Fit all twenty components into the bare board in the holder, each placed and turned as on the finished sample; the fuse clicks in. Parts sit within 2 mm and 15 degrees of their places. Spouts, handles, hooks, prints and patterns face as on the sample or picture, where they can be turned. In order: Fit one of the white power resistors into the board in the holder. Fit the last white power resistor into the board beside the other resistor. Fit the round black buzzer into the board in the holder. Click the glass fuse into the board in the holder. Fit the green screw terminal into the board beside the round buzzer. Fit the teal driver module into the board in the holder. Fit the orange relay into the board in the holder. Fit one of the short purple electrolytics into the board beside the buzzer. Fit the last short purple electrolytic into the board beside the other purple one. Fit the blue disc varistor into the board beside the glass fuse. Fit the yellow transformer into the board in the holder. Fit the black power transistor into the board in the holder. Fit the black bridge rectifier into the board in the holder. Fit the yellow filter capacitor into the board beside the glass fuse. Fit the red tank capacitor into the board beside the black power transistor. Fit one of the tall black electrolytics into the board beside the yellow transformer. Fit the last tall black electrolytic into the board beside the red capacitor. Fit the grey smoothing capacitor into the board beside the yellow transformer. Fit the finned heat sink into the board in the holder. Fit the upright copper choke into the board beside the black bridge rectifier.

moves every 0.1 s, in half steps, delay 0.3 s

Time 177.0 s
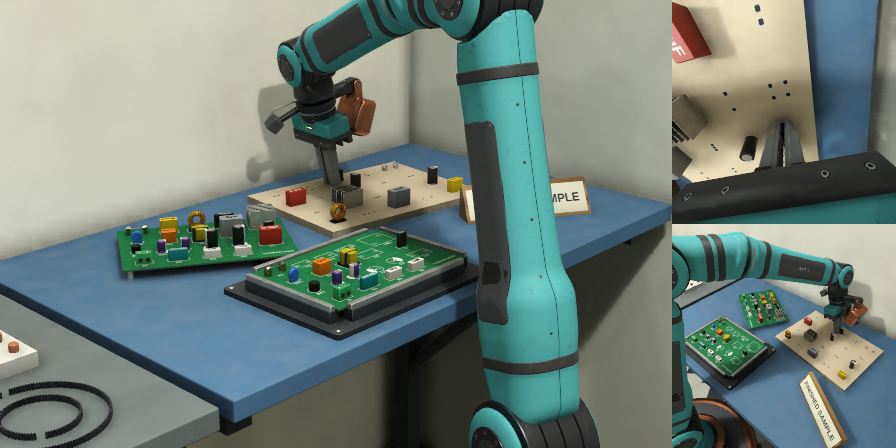C519 R492648730517598514439500579005

R500504497510500487500
R500504497510500487500
R500504497510500487500
R500504497510500487500
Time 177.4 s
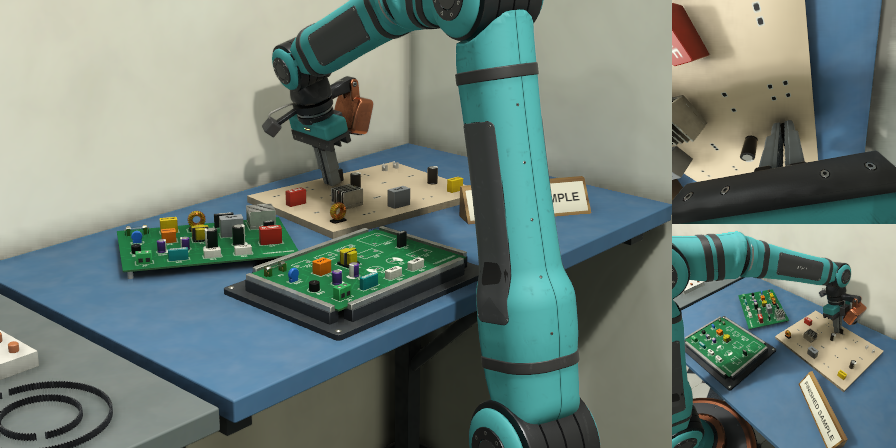C519 R492648730521596516439500579005

R500504497510500487500
R500504497510500487500
R501504498510500487500
R500504497510500487500
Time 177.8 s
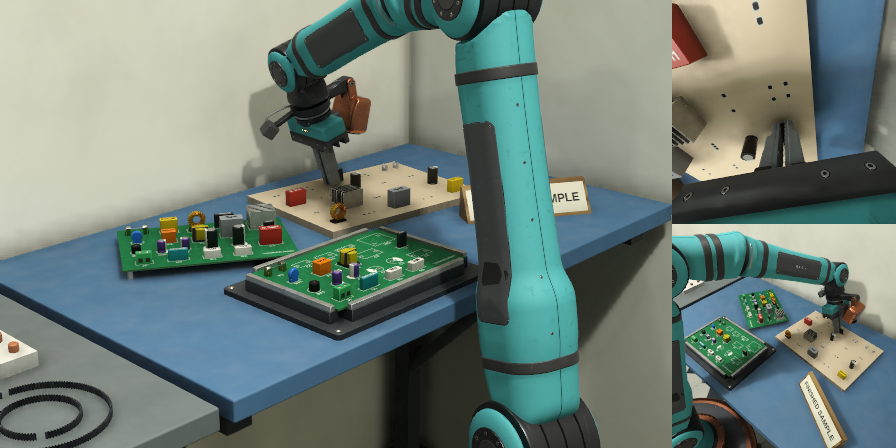C519 R492648730524595519439500579005

R500504497510500487500
R500504497510500487500
R500504497510500487500
R500504497510500487500
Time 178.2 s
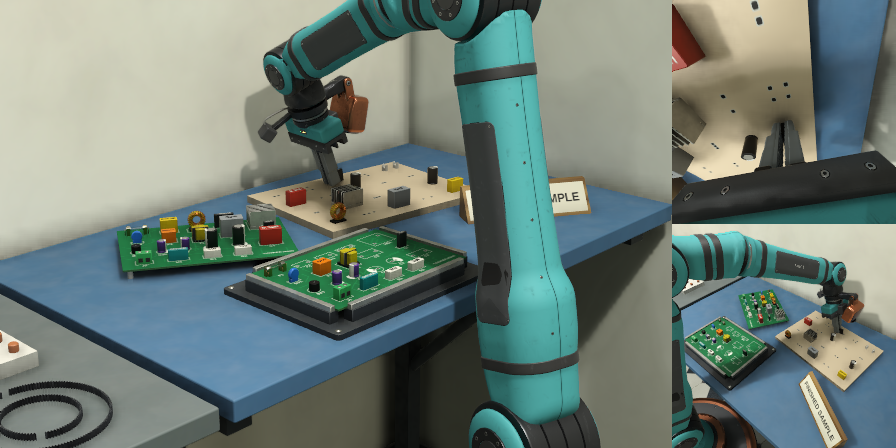C519 R492648730527594521439500579005

R500504497510500487500
hold
R500504497509500489500
R500504497509500489500
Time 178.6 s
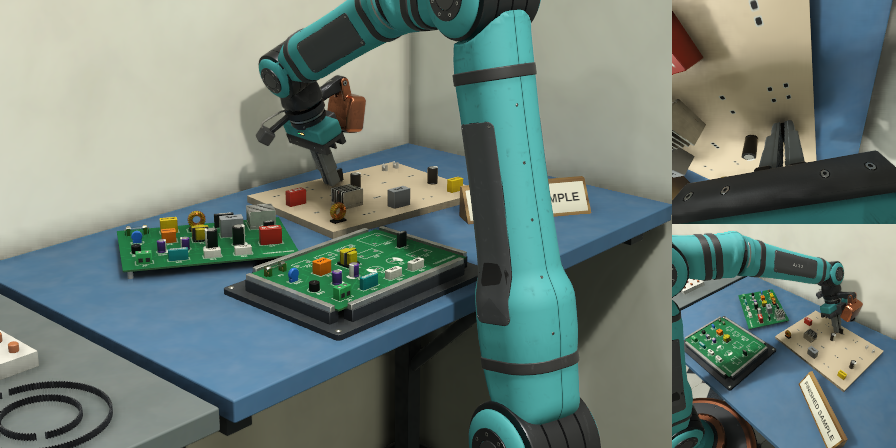C519 R492648730530593523439500579005

R500504497509500489500
R500504497509500489500
hold
hold
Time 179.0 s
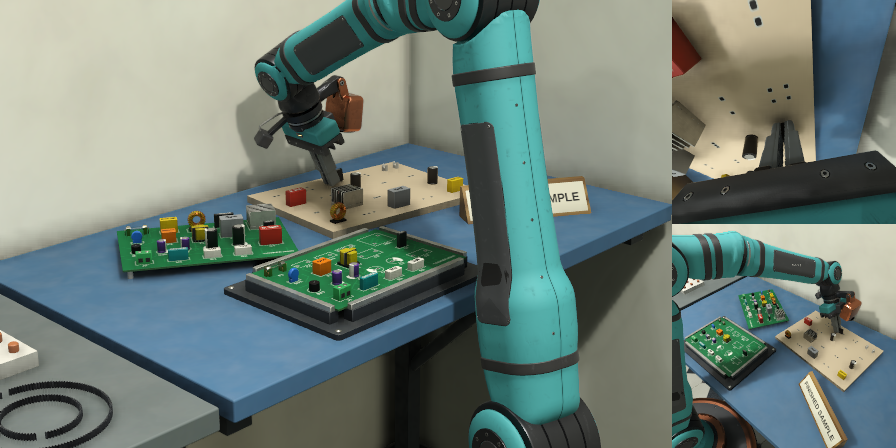C519 R492648730532591525439500579005

hold
R500502497
R500500497
R500496497
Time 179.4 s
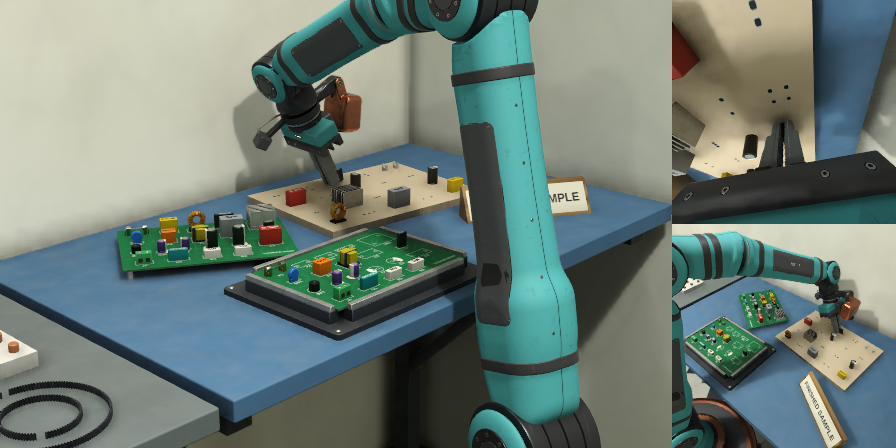C519 R492648730534590526439500579005

R500494497
R500492497
R500488497
hold
R500486497
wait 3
R500490497
R500492497
R500496497
R500500497
R500502497
